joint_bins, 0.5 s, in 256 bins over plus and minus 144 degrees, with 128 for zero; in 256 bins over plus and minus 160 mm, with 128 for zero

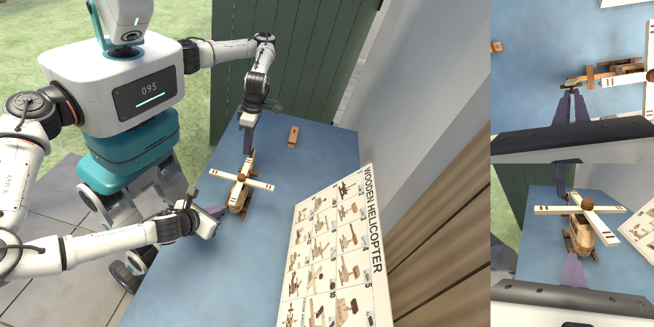R joints 72 46 -100 109 -66 26 -54, 398 15 24, 2 82 -57, 100 -2 1, 0. L joints 94 68 -92 134 91 -87 -94, 333 241 92, 4 -4 -100, 33 -94 5, 10. Torso joints 337. Base. Camera 691 -408 733, -35 63 -69, 82 57 11

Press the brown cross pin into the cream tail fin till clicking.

128 128 128 128 128 128 128 1 129 127 129 128 130 126 129 1 128 128 128 128
